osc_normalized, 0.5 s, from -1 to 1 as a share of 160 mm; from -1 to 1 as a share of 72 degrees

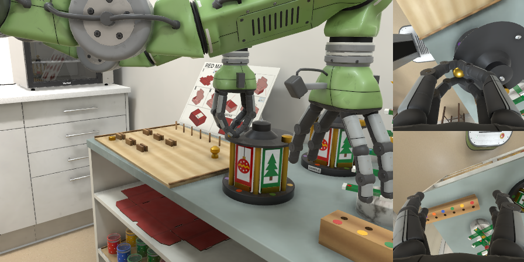R 483 -332 176, 0 0 -100, 0 100 0, 126, tips 18 -74 147, 18 74 147, -18 74 147, -18 -74 147. L 478 -7 156, 0 0 -100, 99 -14 0, 0, tips 19 3 145, 18 -6 146, -18 -4 146, -18 5 146. Base. Camera 135 -702 353, 33 91 -25, 94 -34 1

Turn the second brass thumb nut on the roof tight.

[0.000, 0.000, 0.000, 0.000, 0.000, 0.000, -1.00, 0.000, 0.000, 0.000, 0.000, 0.000, 0.000, 0.000, 0.000, 0.000, 0.000, 0.000, 0.000, 0.002, 0.004, -0.001, 0.002, 0.001, -0.808, 1.00, 0.000, 0.000, 0.000, 0.000, 0.000, 0.000, 0.000, 0.000, 0.000, 0.000, 0.000, 0.000, 0.000, 0.000, 0.000]
